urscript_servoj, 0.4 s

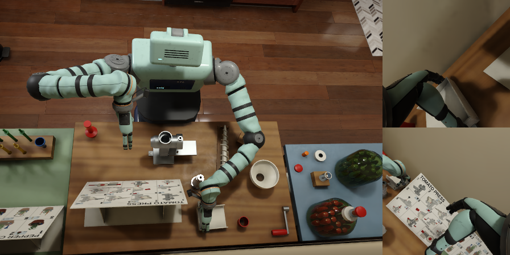R joints 123 80 -56 128 -123 122 -145, 400 -167 1154, 0 0 -100, 100 0 0, 81, tips 13 -10 103, 18 89 104, 3 90 105. L joints 75 41 -62 79 63 -79 85, 664 135 792, 0 -1 -100, -100 -6 0, 81, tips 13 17 100, 18 -91 103, 3 -91 104. Torso joints 170. Base. Camera 797 -91 2173, -38 13 -92, 6 99 12
servoj([2.1389, 1.4001, -0.9798, 2.2312, -2.1515, 2.1378, -2.5286]) # right
rq_move(0) # right
set_thumb([0.013, -0.010, 0.103]) # right
set_index([0.018, 0.089, 0.104]) # right
set_middle([0.003, 0.090, 0.105]) # right
servoj([1.3082, 0.7144, -1.0854, 1.3824, 1.0960, -1.3717, 1.4817]) # left
rq_move(0) # left
set_thumb([0.013, 0.017, 0.100]) # left
set_index([0.018, -0.091, 0.103]) # left
set_middle([0.003, -0.091, 0.104]) # left
set_torso([0.170])
set_base([0.000, 0.000, 0.0000])

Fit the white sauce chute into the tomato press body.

servoj([2.1400, 1.4001, -0.9795, 2.2312, -2.1513, 2.1388, -2.5289]) # right
servoj([1.3209, 0.7334, -1.0737, 1.4092, 1.1212, -1.4012, 1.4884]) # left
set_thumb([0.013, -0.001, 0.105]) # left
set_index([0.017, -0.077, 0.107]) # left
set_middle([0.003, -0.083, 0.105]) # left
